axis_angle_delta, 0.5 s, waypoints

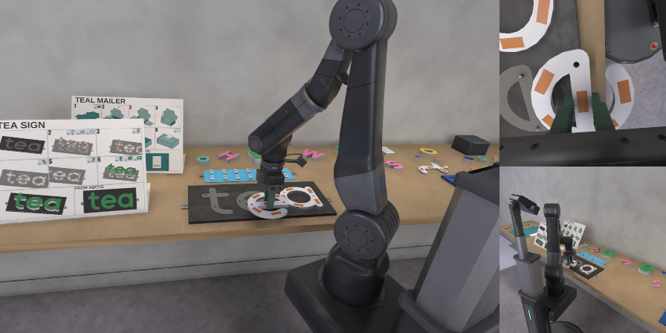R 366 75 65, -1 0 -100, -96 27 0, 23. Base. Camera -321 523 586, 79 -43 -44, -45 -89 6

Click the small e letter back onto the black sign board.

position: 5.7 -0.5 -0.9; gripper: 0.0
base: 0.0 0.0 0.0
